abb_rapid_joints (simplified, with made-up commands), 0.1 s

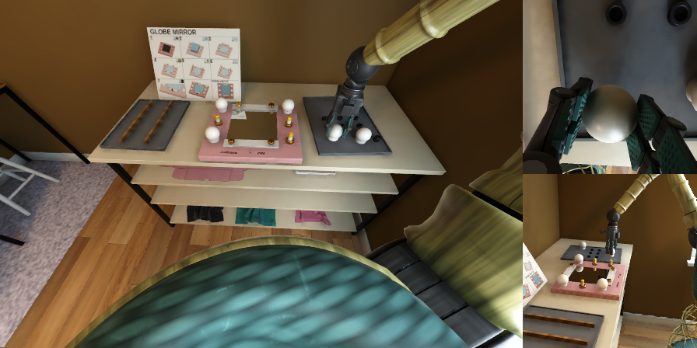R joints 165 31 -14 122 -40 -41 44, 558 -473 69, 1 0 -100, -57 -82 -1, 48. Torso joints 460. Base. Head -19 52. Camera 121 -26 521, 58 -20 -79, -33 -95 0
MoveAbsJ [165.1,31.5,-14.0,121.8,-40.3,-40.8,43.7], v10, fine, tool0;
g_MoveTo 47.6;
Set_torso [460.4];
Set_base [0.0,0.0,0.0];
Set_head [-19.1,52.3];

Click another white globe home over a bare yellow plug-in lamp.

MoveAbsJ [169.0,30.5,-13.3,120.4,-37.4,-46.2,41.7], v300, fine, tool0;
g_MoveTo 36.3;
Set_head [-19.0,52.3];
